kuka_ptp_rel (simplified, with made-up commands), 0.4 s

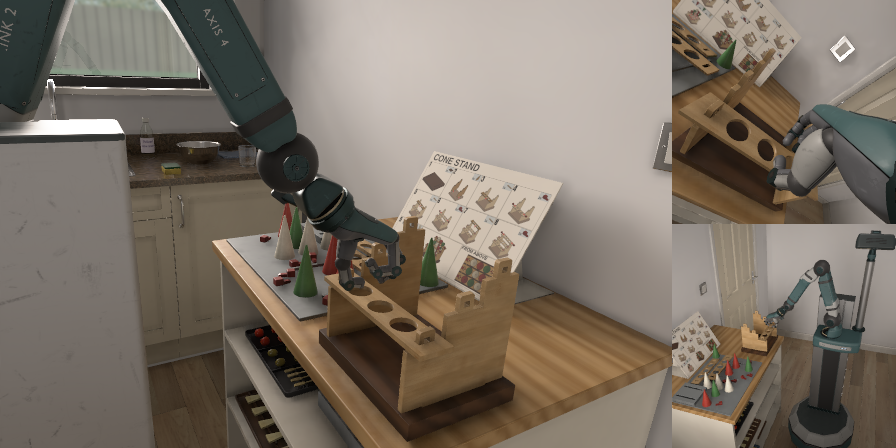R joints 95 11 139 -13 -1, 33 -443 169, -2 -10 -99, -8 -99 10, 10, tips 17 29 106, 18 65 108, 7 44 74. Torso joints 722. Base. Camera -514 -97 473, 85 -44 -31, -45 -89 4

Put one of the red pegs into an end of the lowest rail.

GRIP(54.1)
SET_thumb({thumb_x 0.4, thumb_y -31.3, thumb_z 19.1})
SET_index({index_x -2.9, index_y 34.8, index_z 17.4})
